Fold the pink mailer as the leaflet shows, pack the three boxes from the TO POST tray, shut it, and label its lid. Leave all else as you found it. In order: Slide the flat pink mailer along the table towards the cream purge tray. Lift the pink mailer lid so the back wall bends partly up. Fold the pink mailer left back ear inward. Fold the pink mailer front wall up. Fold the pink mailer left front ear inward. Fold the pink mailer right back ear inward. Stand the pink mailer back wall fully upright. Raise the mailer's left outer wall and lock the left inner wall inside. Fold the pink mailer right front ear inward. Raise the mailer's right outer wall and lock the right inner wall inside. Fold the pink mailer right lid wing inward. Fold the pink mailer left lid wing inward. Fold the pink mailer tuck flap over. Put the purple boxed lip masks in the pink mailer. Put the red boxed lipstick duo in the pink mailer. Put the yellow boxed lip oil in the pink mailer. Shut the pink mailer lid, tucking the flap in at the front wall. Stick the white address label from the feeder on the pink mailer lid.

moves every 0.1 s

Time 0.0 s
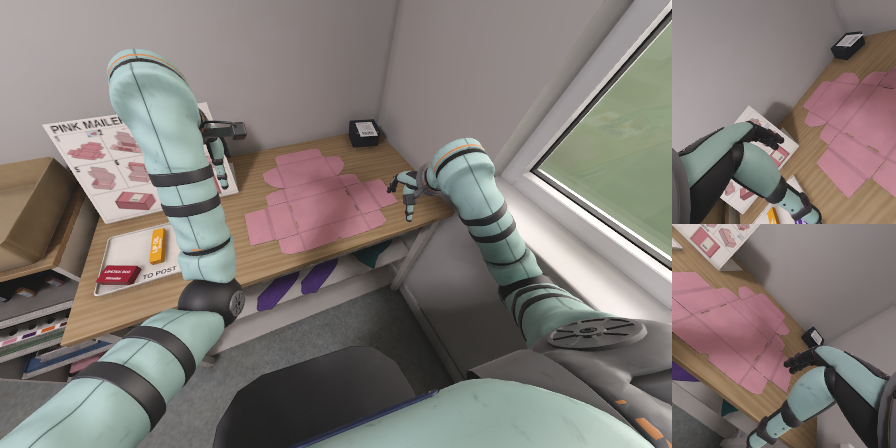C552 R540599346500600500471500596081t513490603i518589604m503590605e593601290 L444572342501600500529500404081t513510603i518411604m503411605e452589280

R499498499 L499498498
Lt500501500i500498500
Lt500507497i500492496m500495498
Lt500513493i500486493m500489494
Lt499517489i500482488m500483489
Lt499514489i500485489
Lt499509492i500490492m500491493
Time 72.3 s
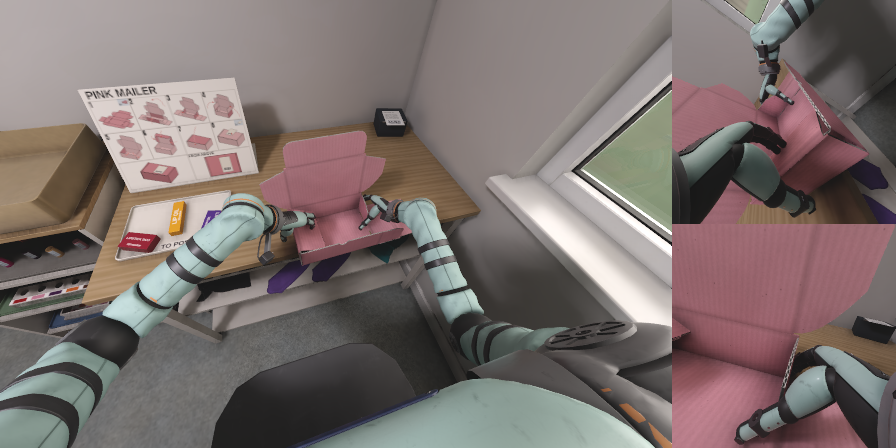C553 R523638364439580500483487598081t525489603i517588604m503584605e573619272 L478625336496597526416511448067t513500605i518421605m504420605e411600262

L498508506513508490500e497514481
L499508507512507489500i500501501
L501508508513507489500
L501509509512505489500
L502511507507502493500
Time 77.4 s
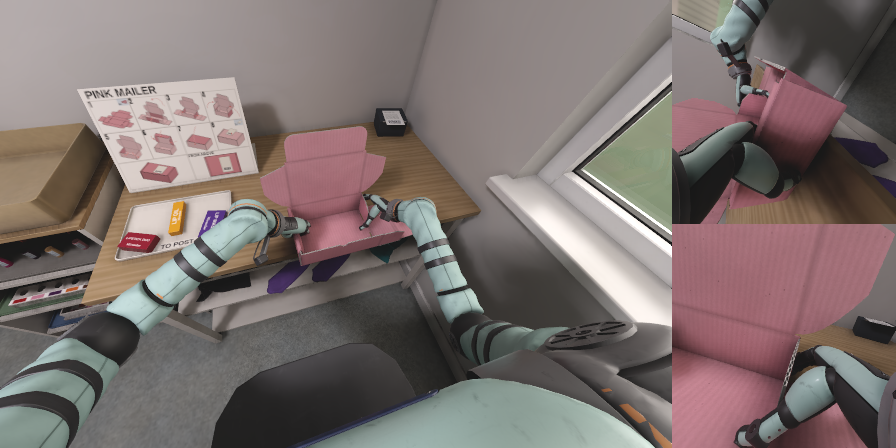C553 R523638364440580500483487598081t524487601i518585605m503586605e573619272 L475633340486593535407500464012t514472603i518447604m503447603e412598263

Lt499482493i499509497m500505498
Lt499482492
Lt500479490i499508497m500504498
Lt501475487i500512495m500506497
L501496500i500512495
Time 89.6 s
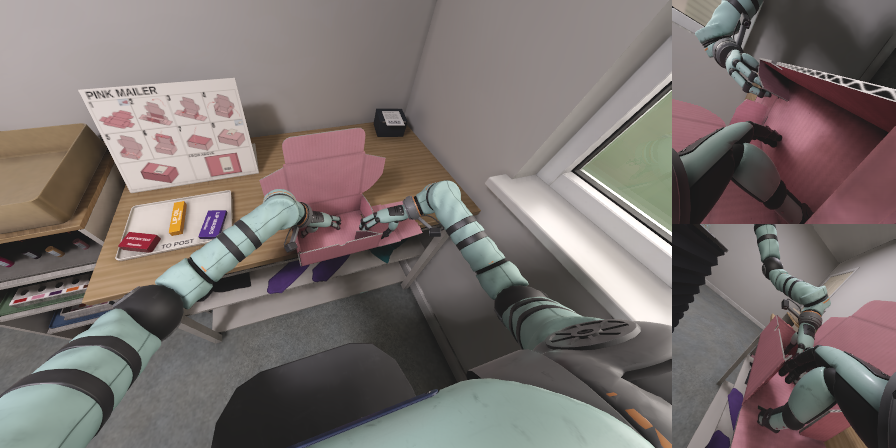C553 R531632342464593492407464501048t513509605i518570606m504569605e593606282 L493638347494597524406502467081t513516600i518406602m504406603e428595274

R514499509507513504500
R516499505507513505500 Li502506502
R517499502507512504500
R517500500507512503500
R514500498506511503500
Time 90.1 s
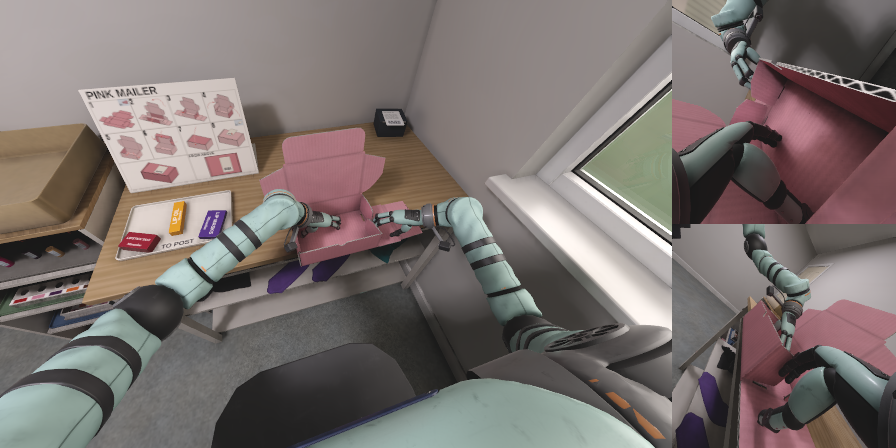C553 R540632345458590514412456518047t513509605i518569605m504569605e595611269 L492638347494597524406502467081t513516600i518406602m504406603e427595274

R507499498504506502500
R502499500
hold
hold
Re495503500 Lm500502500
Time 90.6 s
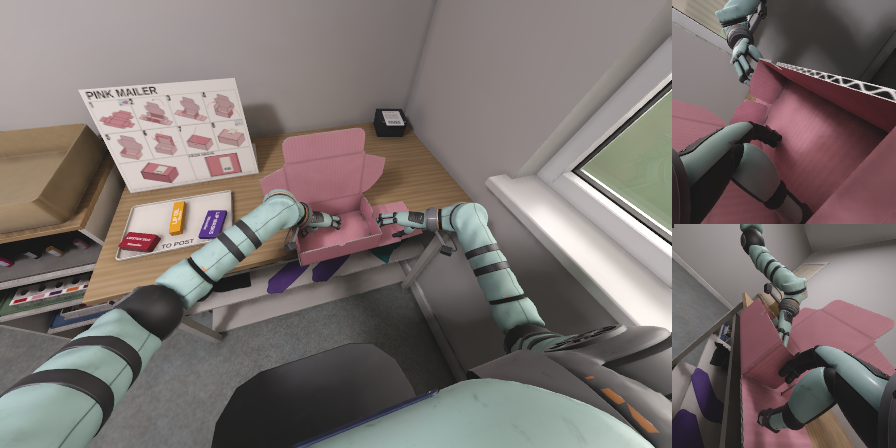C553 R541632345457589517413454519047t513509605i518569605m504569605e594613266 L493638347494597524406502467081t513516600i518406602m504406603e427595274

Re482510499
Re471515499 Le504505497
Re466515501 Lt505491503
Re465513503 Li503507502
Re475508503
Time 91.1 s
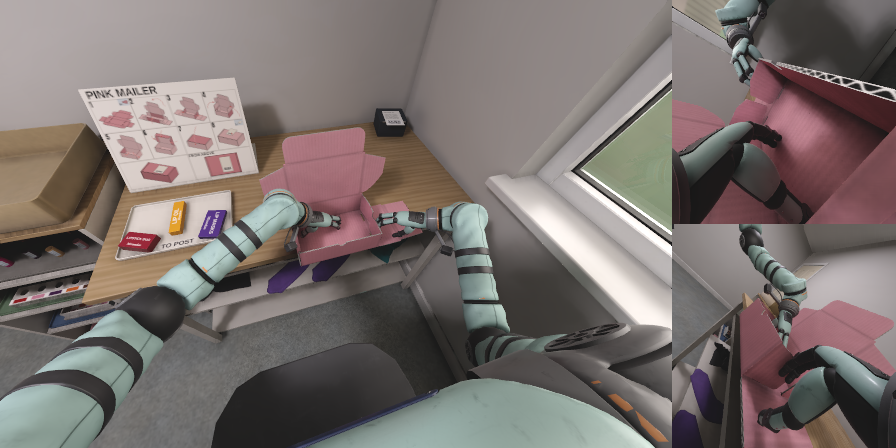C553 R541632345457589517413454519047t513509605i518569605m504569605e579619266 L493638347494597524406502467081t513516600i518406601m503407603e428595274

Lm500501501
hold
hold
R504497500498507497500t500495500i500505500m500505500
R508495499497515494500t500490500i500510500m500510500 Lm500500501
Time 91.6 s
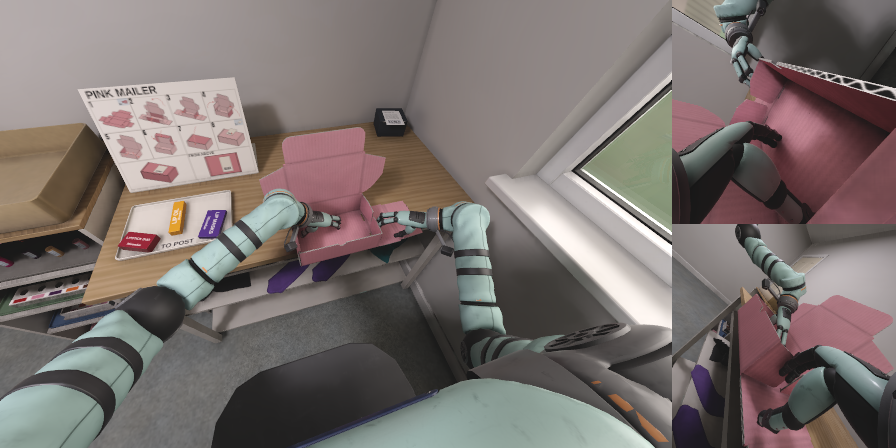C553 R542631345462590519414458527052t513507605i518572605m504572605e577620265 L493638347494597524406502467081t513516600i518406601m504407603e428595274

R509494497498517494500e493505483
R510494496499517495500e492505482
R511494494499518497500e501503477
R511494491500519499500e503502473 Li502507503
R511494489501518501500e503501470
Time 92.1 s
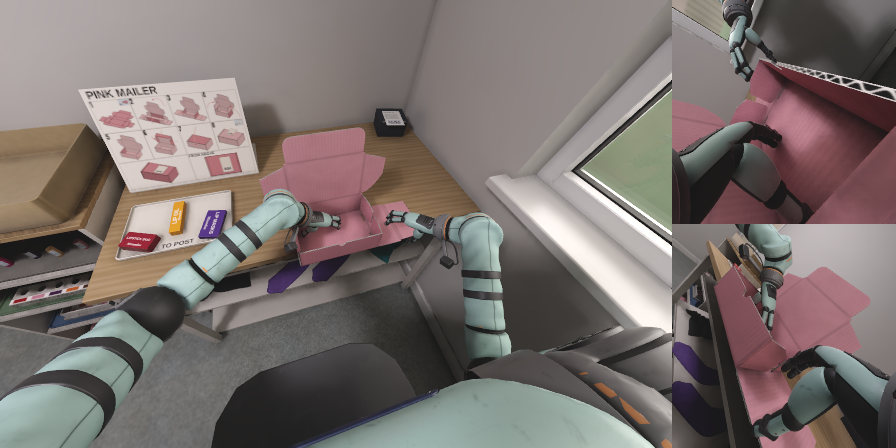C553 R549629342475593528426463556067t513499605i518579605m504579605e576622253 L493638347494597524406502467081t513516601i518406602m503406603e428595274

R511494488502518502500e506499468 Lm500499500
R512496487503518503500e506498465
R513499486505516505500e503496462
R515503486507515506500e501494459
R516508486509514507500e500491457
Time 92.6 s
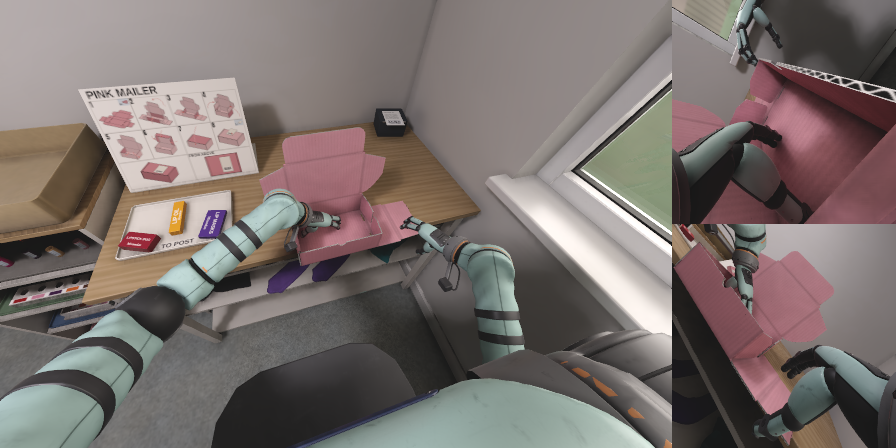C553 R556628334479587544451452572067t513499605i518579605m504579605e578620233 L493638347494597524406502467081t513516601i518406602m503406603e428595274

R517511485510512507500e503488458
R517513486511511508500e509484462
R516520490513510509500e520481470
R515530494512509509500e513487482
R513542501508507508500e480507500 Lm500499500
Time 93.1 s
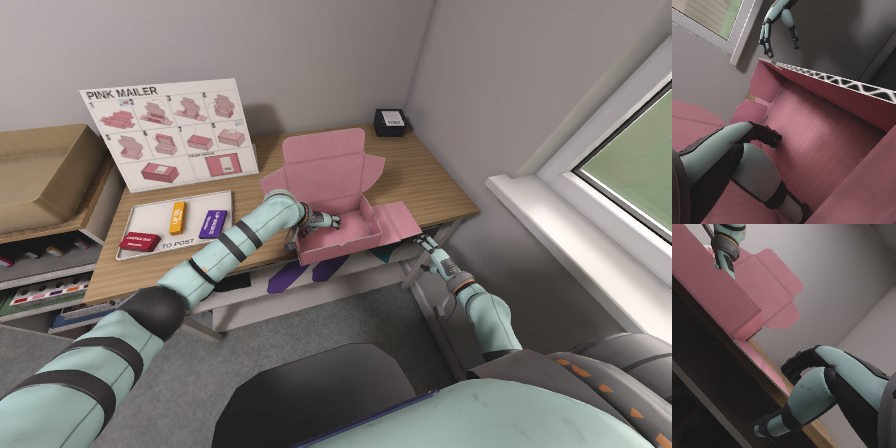C553 R565641329476572565474431567067t513499605i518579605m504579605e584613215 L492638347494597524406502467081t512515601i518406602m503406603e428595274

R506547510506503506500e458521517
R495537523505501504500e473519531 Li503508503
R491524532503501503500e489514536
R495512523
R498503508500500500500
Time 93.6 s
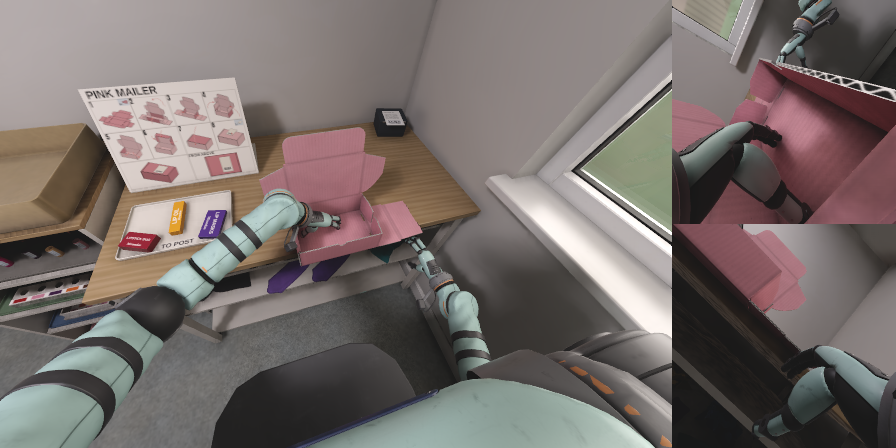C553 R564656340472566570480425563067t513499605i518579605m504579605e571621228 L493638347494597524406502467081t513516601i518406602m503405603e428595274

hold
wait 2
Lm500501500
hold
R501499501
hold
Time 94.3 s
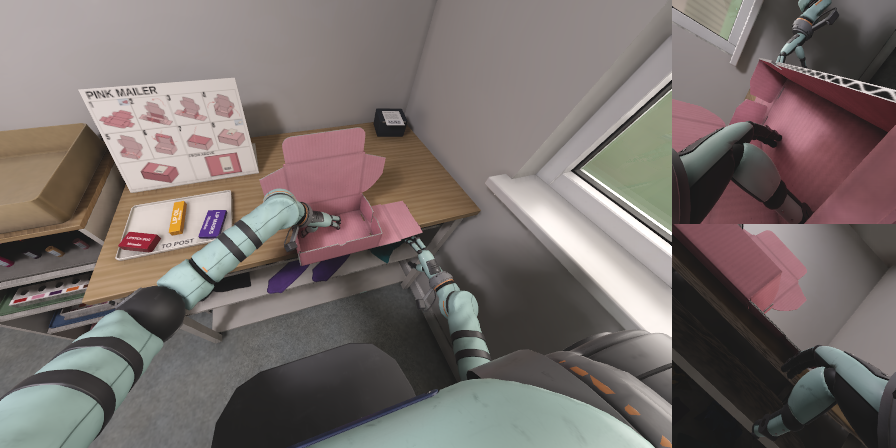C553 R564655340473566570480425563067t513499605i518579605m504579605e571621229 L493638347494597524406502467081t513516601i518406602m503406603e428595274

hold
Lt504491503i502509503
hold
R502493501500496501500
R506483502499490502500
R507476503497486503500
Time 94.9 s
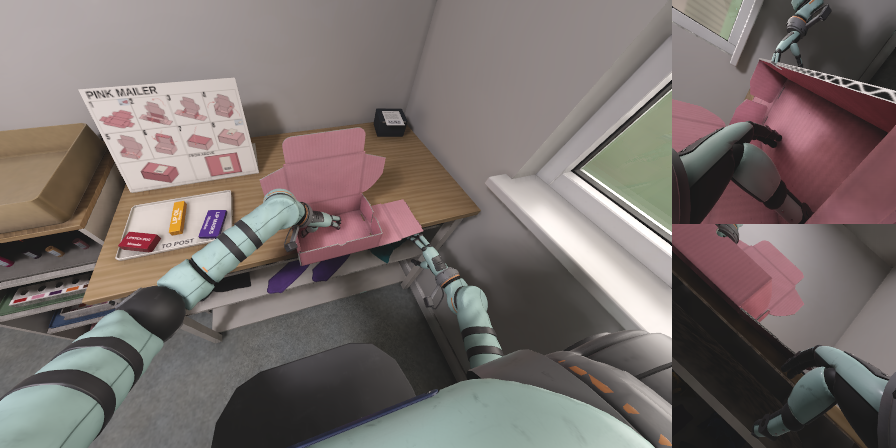C553 R565650341464566566475425561067t513499605i518579605m504579605e578620230 L493638347494597524406502467081t512516601i518406602m503406603e428595274

R506474503496484505500
R503475502496484506500
R501475502496485505500 Lt505490503
R499475501495484505500 Li503508502
R496475501495484505500e532481520
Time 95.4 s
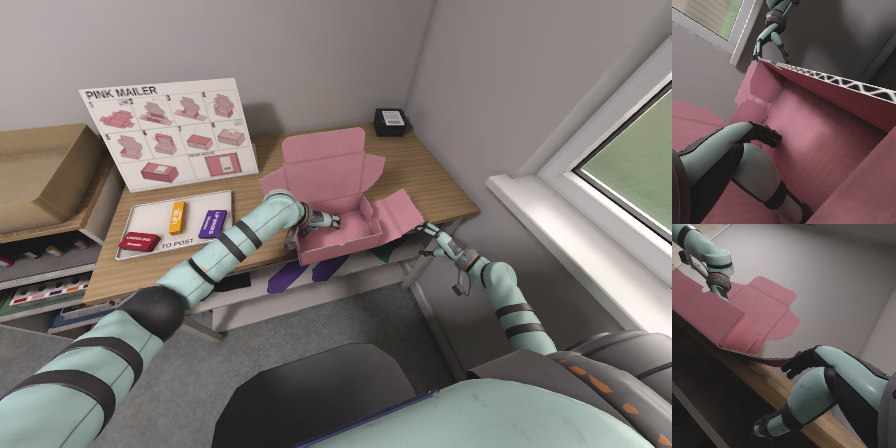C553 R565637340441566545464427559067t513499605i518579605m504578605e599612237 L492638347494597524406502467081t512516601i518406601m503406603e428595274

R492475500494485505500e528482519
R486474498493487506500m499502500 Li503509503
R478474495492490507500i500501500m500501500
R470476492491492507500
R465481490490493508500i500502500
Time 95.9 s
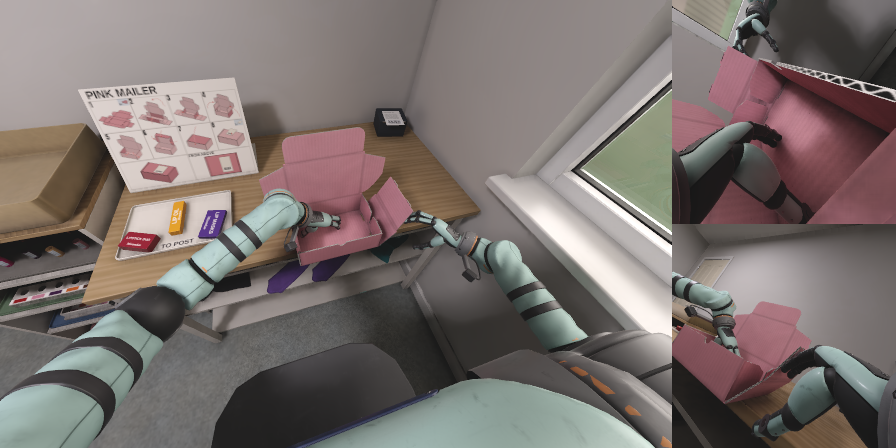C553 R553623336425563522460432562067t513499605i517579605m504580605e610604244 L492638347494597524406502467081t513516601i518406601m503406603e428595274

R462488489490494509500
R468492495490496506500 Li503509504
R480494506490500502500e510489518
R488495514489502499500e514484523 Lm501500501
R490495516489503498500i501500500e513482526 Lm501500500
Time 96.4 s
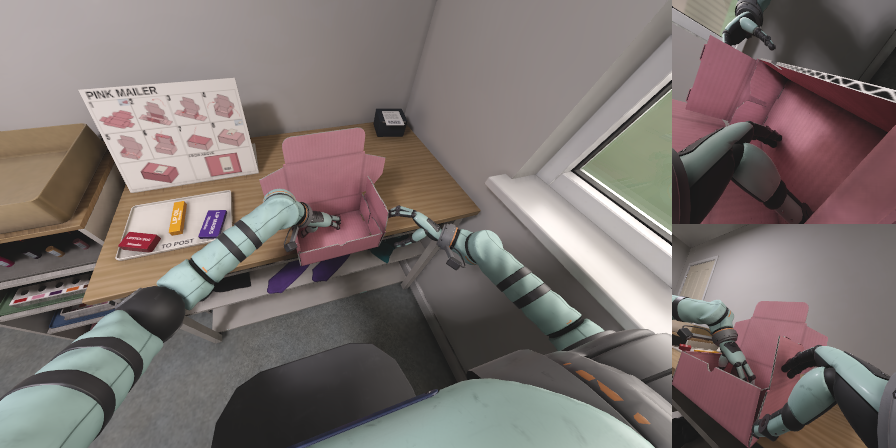C553 R540620338421561507463444574068t513499605i517579605m504580605e614599252 L492638347494597524406502467081t513516601i518406602m503406603e428595274

R492496513492502498500
R496498506496501499500
hold
hold
Lm499500500
R499499500e495508496
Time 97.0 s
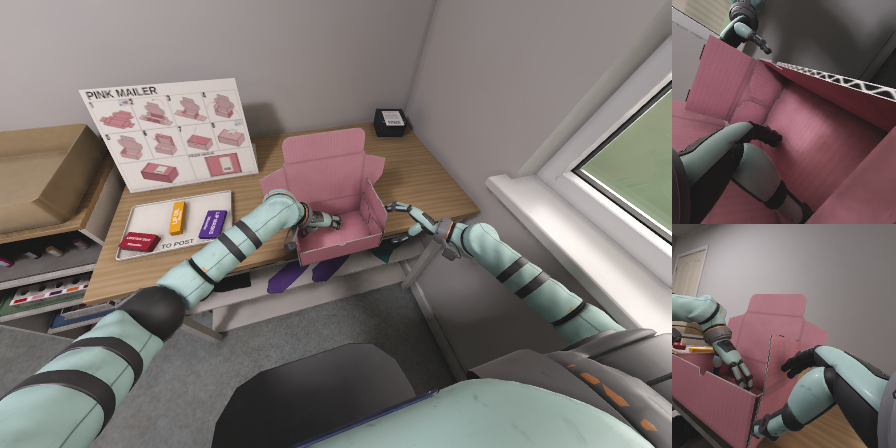C553 R539619340422562505464448577068t513499605i518580605m504580605e616595258 L492638347494597524406502467081t513515601i518406602m504406603e428595274

Re484521490
Re474530487
Re466533487 Li502509502
Re460533489
Re455532492
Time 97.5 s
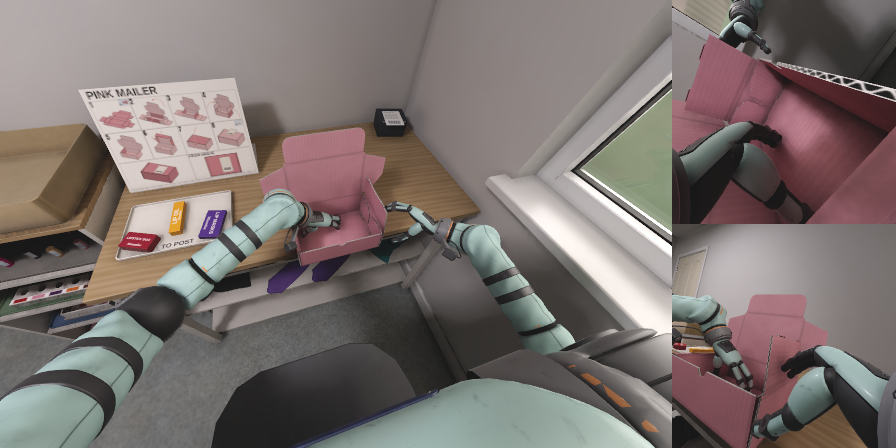C553 R539619340422562505464448577068t513499605i518580605m504580605e601611251 L492638347494597524406502467081t513516601i518406601m503406603e428595274

Re451529496 Lt505489503
Ri500499501e448524501 Lm501500500
Re446519505
Re460512506 Li502510504
Ri500499500
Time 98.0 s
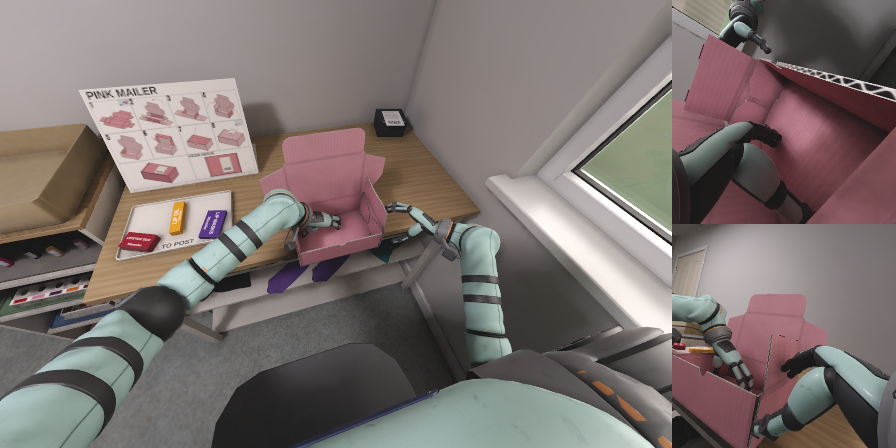C553 R539620340422562505464448578068t513499605i518579606m504580605e575623251 L492638347494597524406502467081t513515601i518406601m503406603e428595274

hold
hold
R496498499508499500500e498501496
R492497498515500500500e495501491 Lt504490503i502511504
R489496497514504498500i500500499e492502486
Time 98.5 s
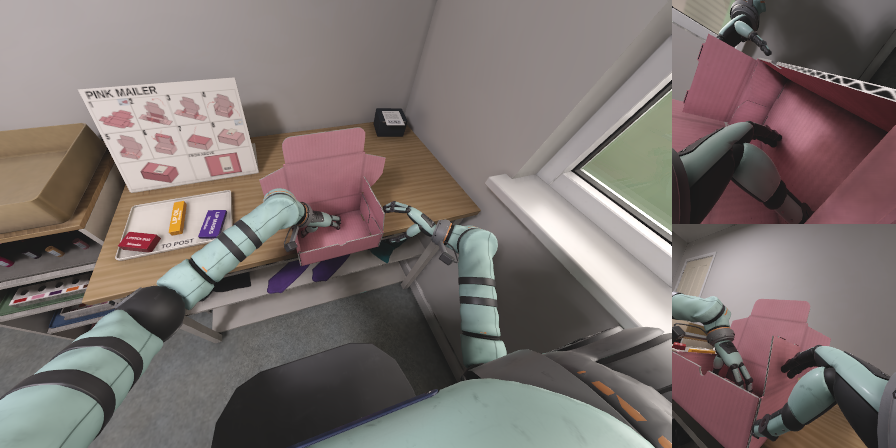C553 R538619339422561512464440571067t513499605i517578606m504580605e573623249 L492638347494597524406502467081t513515601i518406602m504406603e428595274

R486497497512507494500e490502482
R483498497509509490500i501501499e491501482
R482498497505509488500e493500484
R482500497501507487500i502501500e499500490
R483501497497504487500e507499499 Li503511503
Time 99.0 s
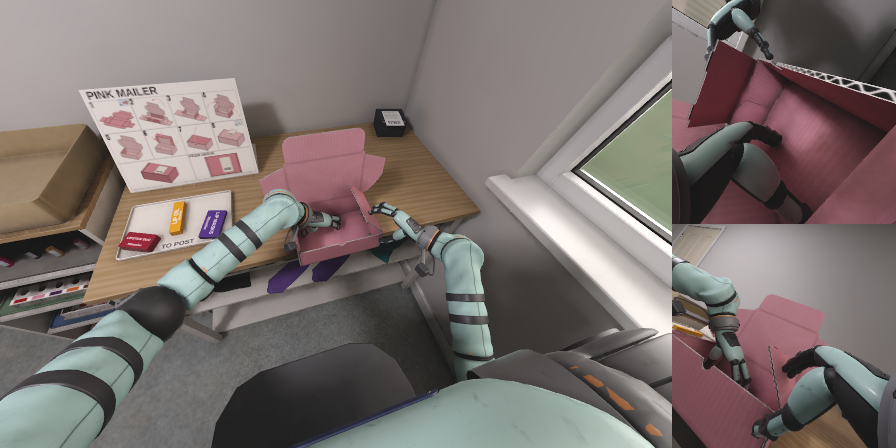C553 R530619338438572532462437568068t513499605i517579605m504580605e569624241 L492638347494597524406502467081t512515601i518406602m504406603e428595274

R488501500493499488500i502500501e521497512
R493502502491494489500e532493526
R495503503489492490500
R496504504487493491500m500499500
R496504505486495491500 Lm499500500
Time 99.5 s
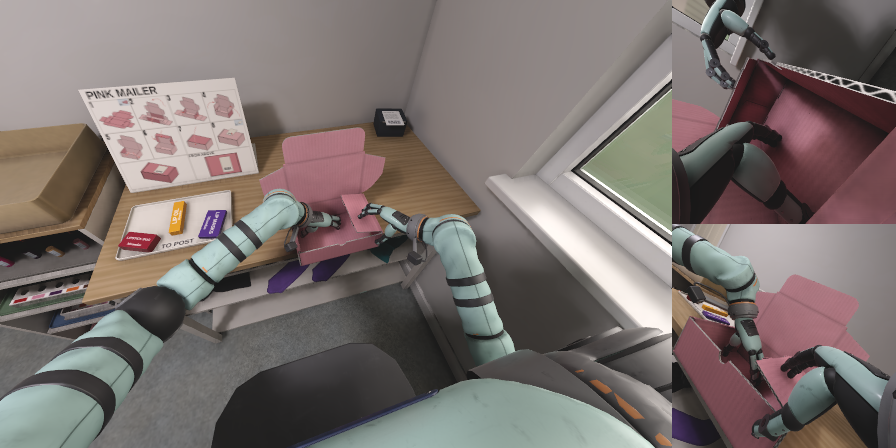C553 R526620338452587513446459573068t513499605i519579605m504580605e582620254 L492638347494597524406502467081t512515601i518406602m504406603e428595274

R496504504485497491500i499500500
R497504504485500491500
R499505504486503491500
R501505505487506493500
R502503505487508494500m499500500e500495517
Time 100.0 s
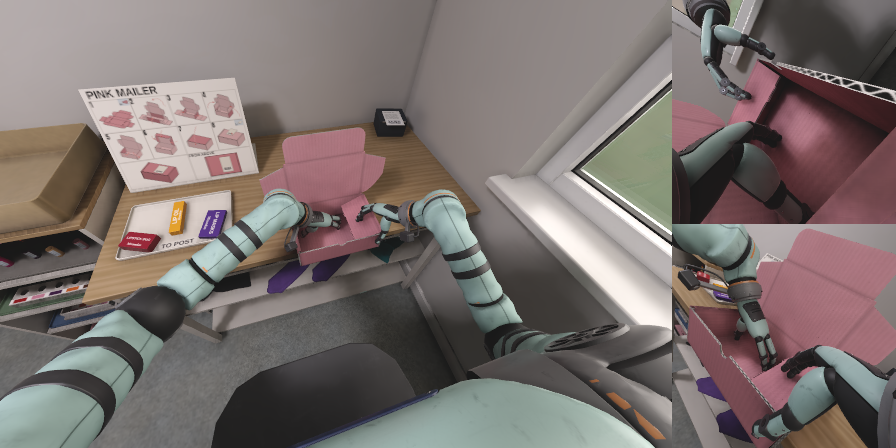C553 R525623339467594490443489582067t513499605i518579605m505578605e588615268 L493638347494597524406502467081t512515601i518406602m503406603e428595274

R500500504487505492500
R498495505488500489500
R497494506488497487500m497501501
R497494506489496486500
R498494505490494486500
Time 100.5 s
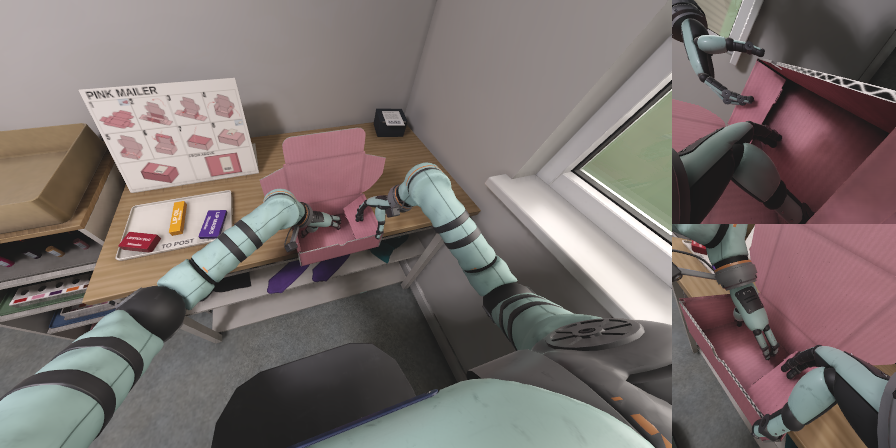C553 R525622341487594469445519581067t513499605i518579605m504578605e589606287 L493638347494597524406502467081t512515601i518406601m503406603e428595274

R498494505492491486500
R499495505495489487500m498502500
R499496505497488488500e492484522
R500497504499486490500e491489517
R500498504501484492500e492492512
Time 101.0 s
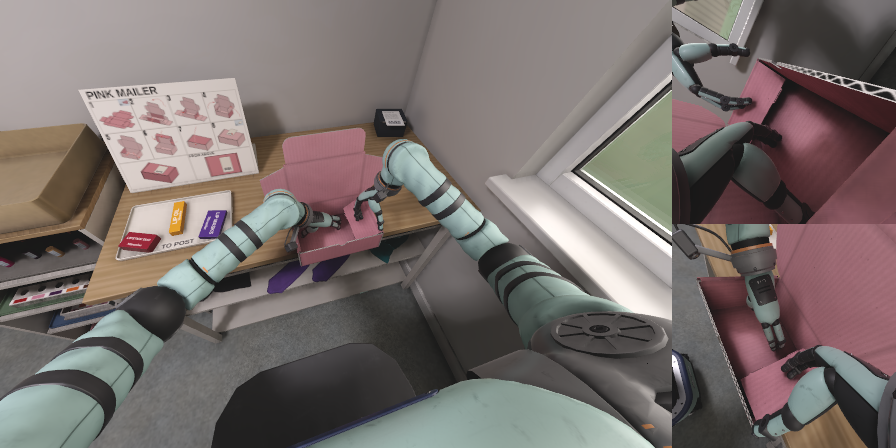C553 R525619343517591462436539566067t513499605i518579605m503579606e586596301 L493638347494597524406502467081t513515601i518406601m503406603e428595274

R501499504503483494500e494496508
R501500503504483496500e495499504
R501501503504483498500m498502499 Li502512504
R502501503505483499500
R503501503506483501500
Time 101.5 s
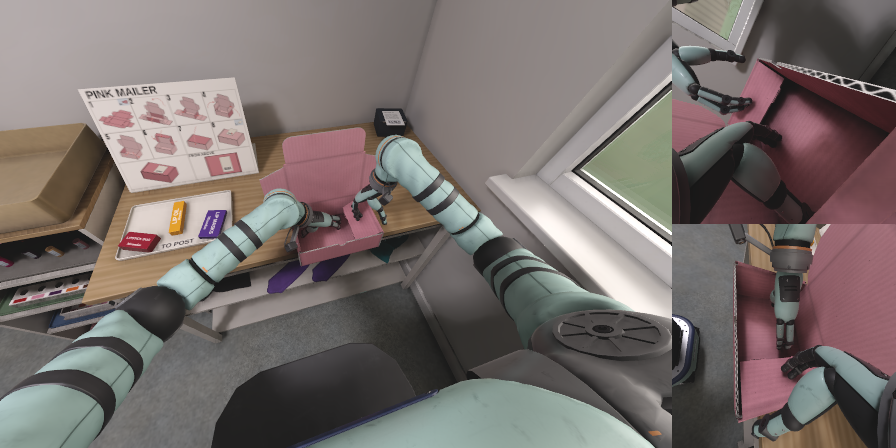C553 R527619345533592478421540546067t513499605i518579605m502579605e584595303 L493638347494597524406502467081t513515601i518406602m503406603e428595274

R502502503507484503500m499502500e497512490
R502502503507485504500
R502502503507485505500m500502501
R502503503507485506500
R502504504507485507500m501501501
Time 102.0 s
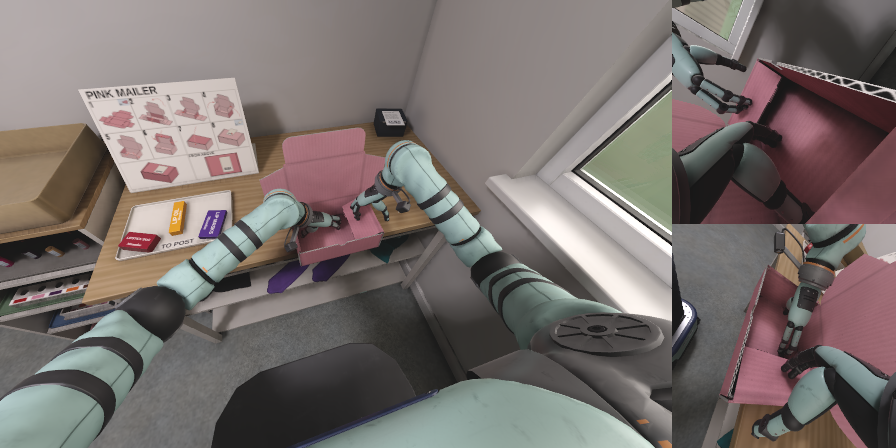C553 R528620348528596501407527525068t513499605i518579605m502580605e583601297 L493638347494597524406502467081t513515601i518406602m503406603e428595274

R501504504507486509500e496515484
R501505504507488511500
R500506504506489512500m501500500
R500506505505489513500
R500506505505489514500m501499500
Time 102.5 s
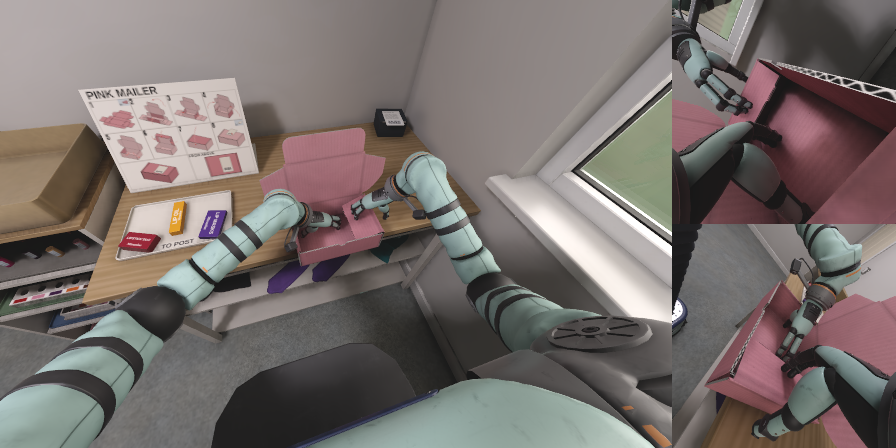C553 R528623351505598517400505504068t513499605i518579605m504581605e582608289 L493638347494597524406502467081t513515601i518406602m503406603e428595274

R500506505506490514500
R500506506506491513500m500499500
R499506506505491513500i500499500
R497507506505492515500e488508495
R495508506504493516500e485508495
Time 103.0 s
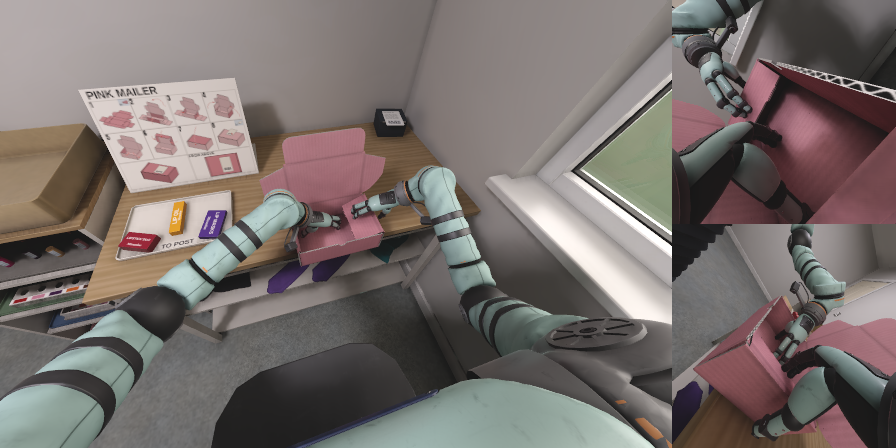C553 R526627354474593525404478485068t513499605i518579605m504580605e578613284 L493638347494597524406502467081t513515601i518406602m503406603e428595274

R493508506504493516500
R493508506504494514500
R493511504502497508500
R494511501i499499500
R496507499500500500500
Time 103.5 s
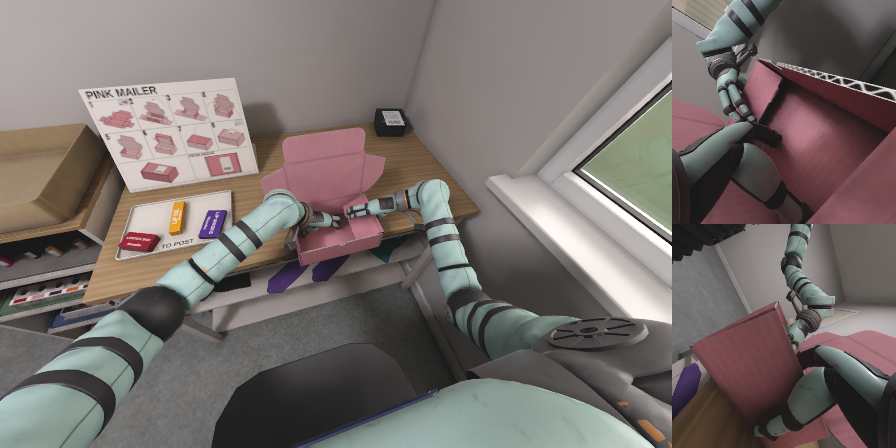C553 R522632356454585526412459475068t513499605i518580605m504580605e572615283 L493638347494597524406502467081t513515601i518406602m503406603e428595274

hold
hold
R500500500i501498500
Rt500502500i501499500m500497500
R500500500500500498500t500504500m500495500
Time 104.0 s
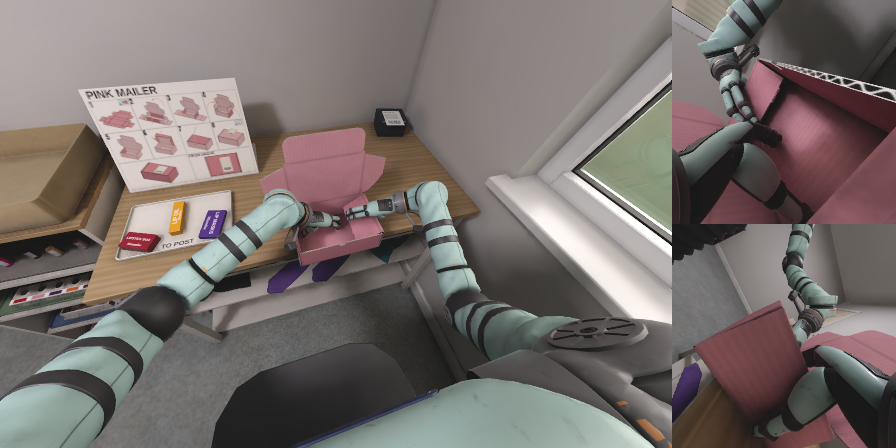C553 R522632356454585526412460475067t513500605i517580605m504578605e571615283 L493638347494597524406502467081t513515601i518406602m503406603e428595274

R500501501501500496500t500502500
R500501501501500495500t500499500m500499500
R500500500501500495500t500507501i500493501m500498500
R500500500501500495500
R501501500501500495500
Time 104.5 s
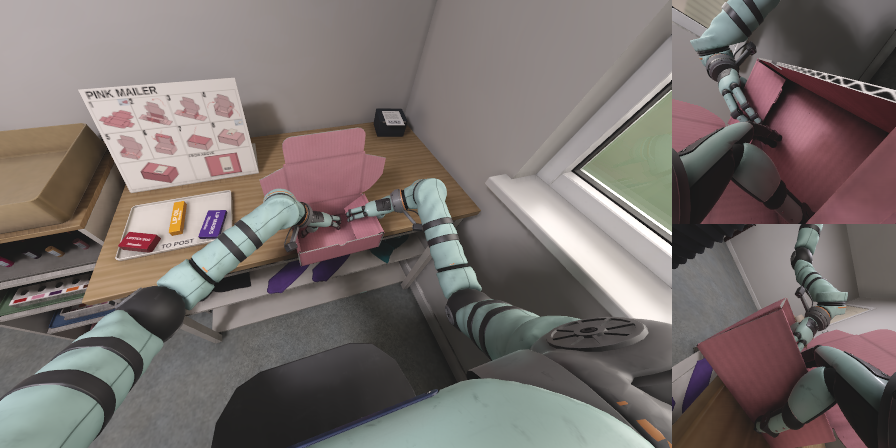C553 R522633356462588528409468475060t513504605i517577606m504575605e572615283 L493638347494597524406502467081t513515601i518406602m503406603e428595274

R501501501502500496500
R500500501502500496500
R500500500501500495500i500496500m500499500
R500500500501500495500
R501500501501500496500i500496500
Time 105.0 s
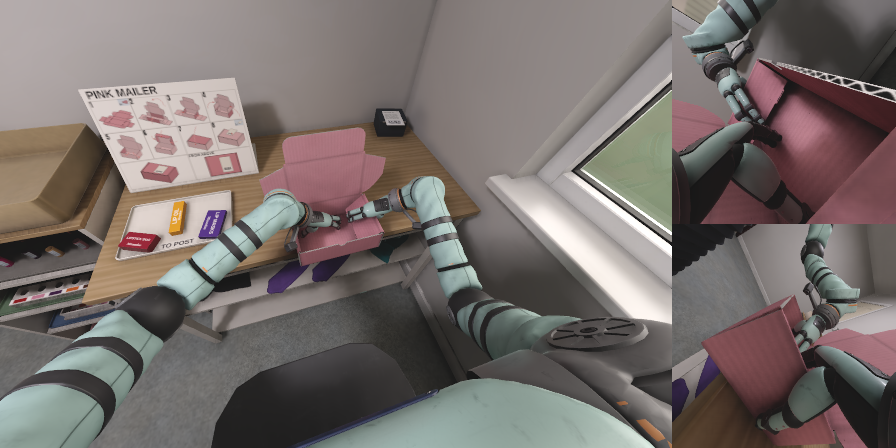C553 R523634356469590531406477474056t513506605i517575605m504574605e573614283 L493638347494597524406502467081t513515601i518406602m503406603e428595274

R501500501501500496500t500503499
R501500500501500495500
R501500500501500495500i500495500m500498499
R501500501501500495500t500504500i500494500m500496500
R501500501501500495500t500504500i500493500m500496500
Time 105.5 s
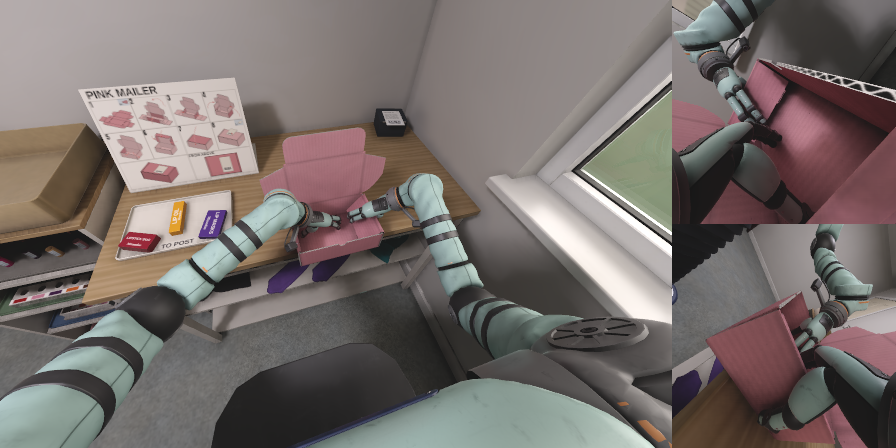C553 R523634356477592533405486473050t513510605i517573605m504572605e574614284 L493638347494597524406502467081t513515601i518406602m503406603e428595274

R501500500501500495500t500505500i500493500m500496500e497501500
R501500500501500496500i500493500m500496500
R500499501501500496500t500504500i500493500m500496500
R501499501501500496500t500504500i500493500m500496500
R501499500t500505499i500493499
